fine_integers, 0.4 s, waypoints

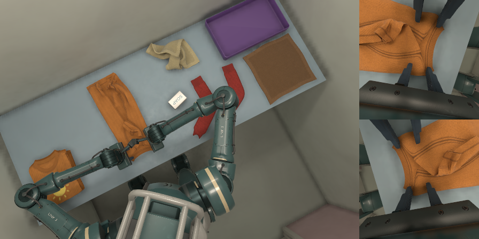R 318 -65 819, 0 24 -97, 100 1 0, 36. L 314 52 818, 0 -21 -98, -100 0 1, 36. Base. Camera 207 -154 2061, 12 -6 -99, -45 -89 0
31826,-6526,81925,-20782,-21097,-2516,3631,31448,5170,81797,21062,-21040,2230,3555,0,0,0

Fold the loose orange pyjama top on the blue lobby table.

31916,-6348,81725,-20913,-20934,-2638,3631,31448,5170,81597,21050,-21031,2191,3557,-8,70,0
